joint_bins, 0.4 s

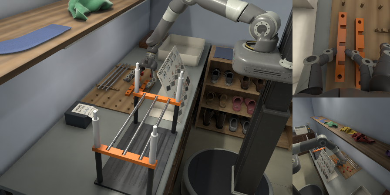R joints 16 71 -3 80 -115 -60 140, 643 -40 33, 4 56 -83, 100 -2 3, 22, tips 0 -25 175, 30 116 164, 0 20 177, -30 116 164. Torso joints 913. Base. Camera 262 1267 820, 22 -81 -54, -95 -30 5

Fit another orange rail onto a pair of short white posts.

126 114 126 138 128 123 133 13 128 124 131 128 121 133 128 136 133 128 120 133 128 128 128 128
